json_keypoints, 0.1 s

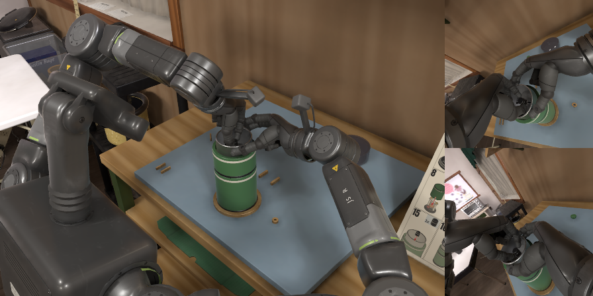R 446 -9 197, -58 72 -38, 78 62 0, 71, tips 16 5 124, 24 91 125, 6 90 125, -10 43 56, -22 42 51. L 436 1 194, 0 0 -100, -91 -40 0, 7, tips 16 -33 124, 15 -66 125, 7 -45 69, -10 -41 62, -21 -41 56. Base. Camera -84 -587 745, 52 62 -59, 74 -67 -6
{"right": {"points": [515.3, -95.9, 242.2, 410.3, -37.7, 196.8, 481.4, 19.1, 196.3], "thumb": [15.7, 4.8, 124.4], "index": [23.7, 91.4, 125.2], "middle": [5.9, 90.2, 124.9], "ring": [-9.8, 43.2, 56.0], "little": [-22.0, 42.0, 50.7]}, "left": {"points": [435.7, 0.2, 314.1, 423.3, -4.9, 194.1, 448.4, 6.2, 194.2], "thumb": [15.6, -32.9, 124.2], "index": [15.1, -65.7, 125.4], "middle": [7.0, -44.9, 69.2], "ring": [-9.8, -41.2, 62.1], "little": [-21.3, -40.7, 56.1]}, "base": [0.0, 0.0, 0.000]}

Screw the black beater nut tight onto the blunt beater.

{"right": {"points": [515.4, -96.0, 242.1, 416.1, -33.1, 196.8, 475.7, 14.4, 196.3], "thumb": [17.1, 24.6, 123.4], "index": [22.9, 81.2, 125.5], "middle": [5.9, 82.0, 124.0], "ring": [-9.9, 43.5, 56.0], "little": [-21.6, 42.0, 50.6]}, "left": {"points": [435.7, 0.1, 314.2, 426.7, -3.6, 194.1, 445.0, 4.5, 194.2], "thumb": [16.9, -45.7, 121.7], "index": [16.8, -52.3, 122.8], "middle": [6.9, -44.9, 68.6], "ring": [-9.9, -41.2, 61.8], "little": [-21.8, -40.7, 56.2]}, "base": [0.2, -0.1, -0.001]}
